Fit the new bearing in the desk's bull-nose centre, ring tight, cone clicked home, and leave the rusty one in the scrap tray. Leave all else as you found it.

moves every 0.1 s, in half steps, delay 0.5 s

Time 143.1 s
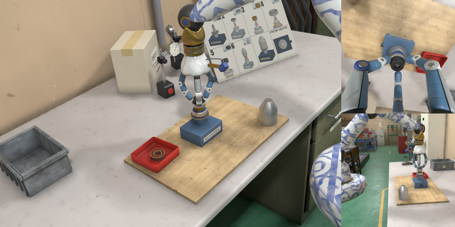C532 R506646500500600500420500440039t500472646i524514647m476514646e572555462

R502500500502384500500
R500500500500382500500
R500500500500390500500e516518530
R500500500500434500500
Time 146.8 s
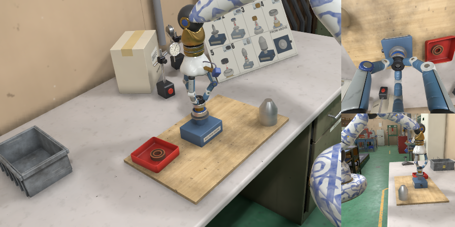C532 R506647501500600500400500498025t500480646i517511646m482511646e570554459

R500500498500616500500
R500500498500618500500
R500500498498618500500
R500500498498618500500
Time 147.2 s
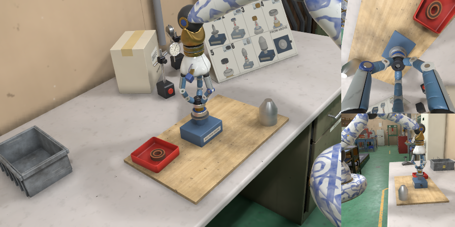C532 R507647501500600500436500577025t500480646i517511646m483511646e567554454

R500500498500616500500
R500500498500616500500
R500500498498618500500
R500500498498618500500
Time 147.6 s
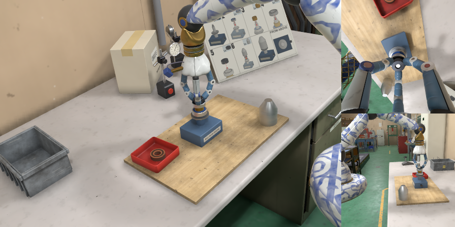C532 R507647501500600500520500598025t500480646i517511646m483511646e564554450

R500500498500616500500e488504484
R500500498500616500500
R500500498498618500500
R500500498498610500500
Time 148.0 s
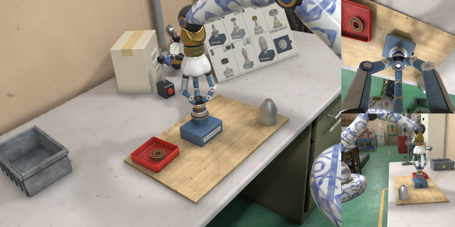C532 R507647501500600500588500547025t500480646i518511646m483511645e560555445

R500500498500568498500e482512482
R500500500500524498500t500510495i486492493m509492495
hold
Rt500509496i488493495m506494497
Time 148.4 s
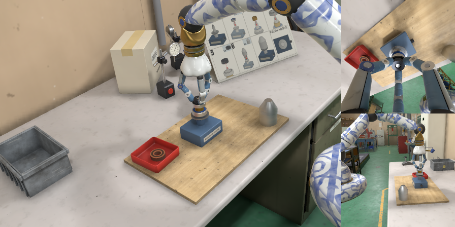C532 R507647501499600500592501460025t500480646i518510646m483511645e557557442

Rm507494496
Rt500504499i495497498m504497499
Rt500499500i501500500m501500500
Rm499501500
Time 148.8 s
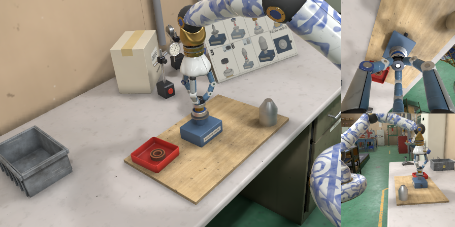C532 R507647501500600500568500426025t500479646i518510646m483510645e554559438

R500500500500498502500t500499500i502500500
R500500500500466502500t500498500i502501500m498501500
R500500500500420500500t500496500i503502500m497502500
R500500500502394500500t500496500i505503500m496502500
